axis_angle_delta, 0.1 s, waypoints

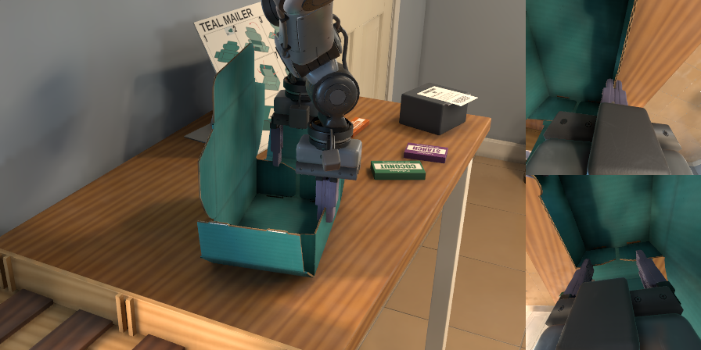R 361 -124 934, 0 0 -100, 100 -5 0, 80. L 301 22 913, 0 0 -100, -100 7 0, 3. Base. Camera 220 1016 1457, 17 -89 -43, -98 -18 0

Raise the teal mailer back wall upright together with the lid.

right position: -0.3 -0.2 -0.7; rotation: -0.56 -0.29 -0.77 0.4; gripper: 7.8
left position: -0.1 0.1 -0.6; rotation: 0.05 0.02 1.00 1.2; gripper: 4.2
base: 0.0 -0.1 0.0
